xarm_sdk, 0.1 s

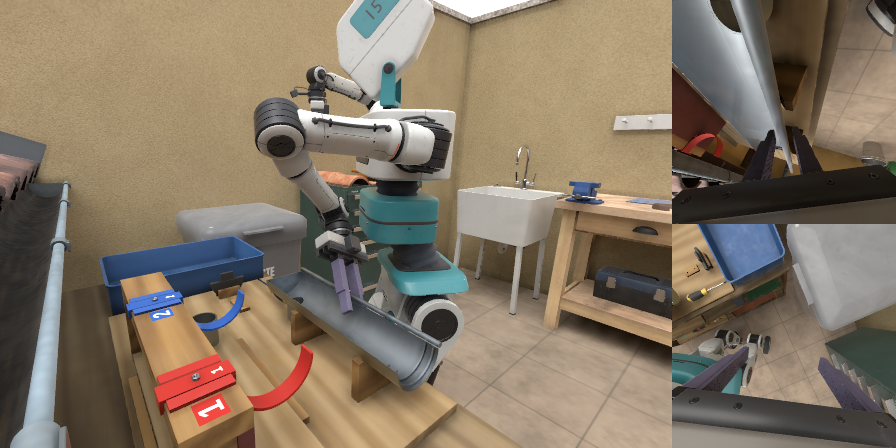R 261 -355 422, 0 0 -100, 0 -100 0, 128. L 205 309 102, -10 74 -67, -75 -49 -43, 31. Base. Camera 302 930 438, -9 -97 -24, -100 9 1
right.set_servo_cartesian([260.9, -354.5, 421.9, -180.0, 0.0, 0.0])
right.set_gripper_position(850)
left.set_servo_cartesian([205.2, 308.8, 101.6, -146.9, 37.2, -35.5])
left.set_gripper_position(206)
base.move(0.0, 0.0, 0.0)

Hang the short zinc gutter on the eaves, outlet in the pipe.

right.set_servo_cartesian([260.8, -354.7, 421.9, -180.0, 0.0, 0.0])
left.set_servo_cartesian([205.4, 307.8, 101.7, -146.9, 37.1, -35.5])
left.set_gripper_position(0)
